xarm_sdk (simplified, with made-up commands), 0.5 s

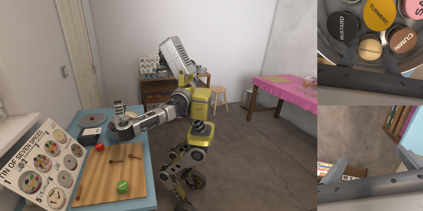R 330 -340 1077, 0 0 -100, 53 85 0, 110. L 412 248 849, 0 0 -100, -87 -50 0, 51. Base. Camera -204 1027 1508, 36 -83 -43, -92 -38 -4
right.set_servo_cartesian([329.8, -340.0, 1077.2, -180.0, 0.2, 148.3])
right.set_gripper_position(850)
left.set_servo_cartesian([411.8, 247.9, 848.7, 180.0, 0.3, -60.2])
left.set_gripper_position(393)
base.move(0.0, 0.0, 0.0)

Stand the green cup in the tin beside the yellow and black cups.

right.set_servo_cartesian([329.8, -339.9, 1077.0, -180.0, 0.2, 148.3])
left.set_servo_cartesian([411.8, 247.9, 856.7, 180.0, 0.3, -60.1])
left.set_gripper_position(509)
